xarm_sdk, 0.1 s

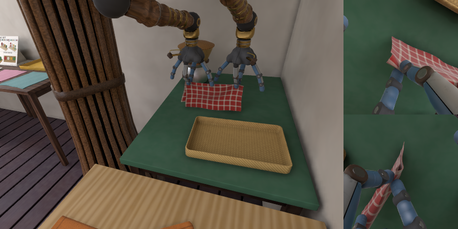R 253 425 161, 0 0 -100, -38 92 0, 0, tips 0 -28 178, 116 0 177, 0 -10 174, -115 0 177. L 448 560 162, -1 0 -100, 27 -96 0, 0, tips 0 12 183, 116 0 177, 0 -6 182, -116 0 177. Base. Camera 975 -224 565, -69 49 -54, 60 80 -6
right.set_servo_cartesian([253.0, 425.0, 161.5, -179.9, -0.3, -157.6])
right.set_gripper_position(0)
right.move_thumb(0.0, -27.7, 178.5)
right.move_index(116.1, 0.0, 176.6)
right.move_middle(-0.2, -10.4, 173.5)
right.move_ring(-115.4, 0.0, 177.0)
left.set_servo_cartesian([447.8, 559.5, 162.4, -179.9, 0.3, 15.9])
left.set_gripper_position(0)
left.move_thumb(0.0, 11.5, 183.3)
left.move_index(115.8, 0.3, 177.3)
left.move_middle(0.1, -6.4, 182.2)
left.move_ring(-115.6, -0.4, 176.7)
base.move(0.0, 0.0, 0.0)

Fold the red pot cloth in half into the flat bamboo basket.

right.set_servo_cartesian([294.2, 436.2, 163.4, -180.1, 0.1, -157.1])
right.move_thumb(0.0, -8.7, 168.4)
right.move_index(116.5, 0.0, 176.5)
right.move_middle(-0.1, -29.9, 158.9)
right.move_ring(-115.2, 0.0, 177.1)
left.set_servo_cartesian([488.5, 572.6, 164.1, -179.8, -0.1, 13.9])
left.move_thumb(0.0, -18.8, 165.1)
left.move_index(116.3, 0.3, 176.7)
left.move_middle(0.3, 29.9, 158.6)
left.move_ring(-116.1, -0.3, 176.3)
base.move(-0.1, 0.1, 0.0)
